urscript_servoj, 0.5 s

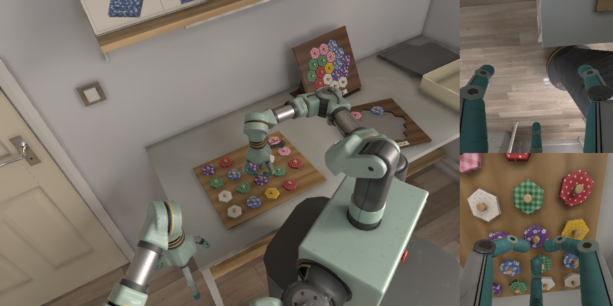R joints 85 45 -82 113 -131 117 94, 455 -209 854, 0 0 -100, -41 91 0, 24, tips 0 -19 133, 17 10 133, -17 10 132. L joints 96 56 -75 127 -122 131 -64, 375 253 959, 0 0 -100, 0 -100 0, 142, tips 0 82 147, 71 -41 147, -71 -41 147. Torso joints 264. Base. Camera -57 435 1781, 51 -50 -70, -78 -61 -14
servoj([1.4796, 0.7883, -1.4357, 1.9743, -2.2861, 2.0354, 1.6468]) # right
rq_move(213) # right
set_thumb([0.000, -0.019, 0.133]) # right
set_index([0.017, 0.010, 0.133]) # right
set_middle([-0.017, 0.010, 0.132]) # right
servoj([1.6815, 0.9723, -1.3075, 2.2173, -2.1298, 2.2777, -1.1116]) # left
rq_move(0) # left
set_thumb([0.000, 0.082, 0.147]) # left
set_index([0.071, -0.041, 0.147]) # left
set_middle([-0.071, -0.041, 0.147]) # left
set_torso([0.264])
set_base([0.000, 0.000, 0.0000])

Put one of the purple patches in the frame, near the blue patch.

servoj([1.4041, 0.7853, -1.4432, 1.9676, -2.3310, 1.9834, 1.7013]) # right
set_thumb([0.000, -0.019, 0.132]) # right
set_middle([-0.018, 0.010, 0.132]) # right
set_base([0.000, 0.000, -0.0001])
